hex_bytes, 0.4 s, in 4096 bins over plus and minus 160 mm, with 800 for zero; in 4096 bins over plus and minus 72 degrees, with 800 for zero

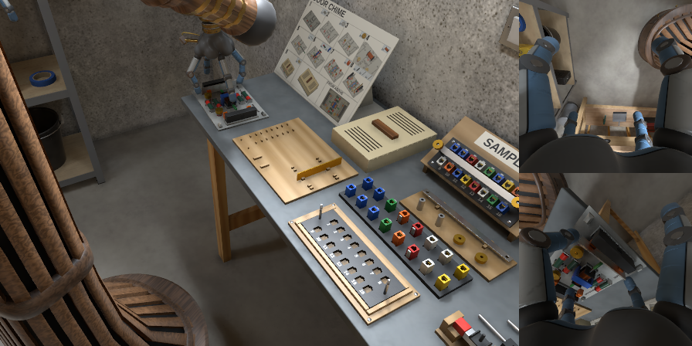R -138 751 1300, 6 99 -8, 90 -2 43, 127, tips 0 -74 179, 122 0 174, 0 73 179, -121 0 174. L -839 512 1306, 0 100 0, 98 0 -21, 195, tips 0 110 179, 110 0 179, 0 -110 179, -110 0 179. Base. Camera 788, 0 66 75, 100 0 0

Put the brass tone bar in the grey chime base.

79F8146E180080080056B8008008008EE80075A80080080071C800766800800800800800800000800800800800800800800800800800800800800800800
